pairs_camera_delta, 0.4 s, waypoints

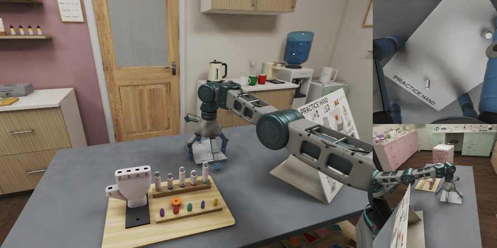R 87 120 817, 0 91 42, 96 -11 25, 123, tips 0 -69 157, 112 0 148, 0 72 158, -107 0 152. Base. Camera 1322, 0 -91 -41

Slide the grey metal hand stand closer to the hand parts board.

position x=+12 y=+8 z=-17 rotation rx=-0.4 ry=+0.0 rz=+0.0 grip=-15 thumb thumb_x=+0 thumb_y=+38 thumb_z=-5 index index_x=-4 index_y=+0 index_z=+3 middle middle_x=+0 middle_y=-57 middle_z=-11 ring ring_x=-1 ring_y=+0 ring_z=-1 | base forward=+0 left=+0 turn_left=+0.0
